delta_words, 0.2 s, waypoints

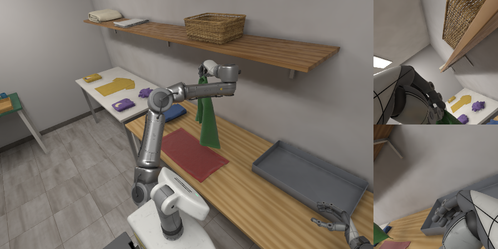R 473 850 480, -71 29 65, 68 0 74, 63, tips 12 11 134, 25 90 135, 7 91 135, -11 91 131. L 61 454 1088, -35 75 56, 39 66 -64, 0, tips 19 -50 132, 27 -61 136, 6 -61 135, -11 -54 132. Base. Camera 1131, -5 58 81, 100 9 0

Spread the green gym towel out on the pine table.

R right 0 open 1t500500500i500499500m500499500r500499500 L left 23 up 1 away 32 ccw 1t502476487i495519492m500510495r500500500 B500500500
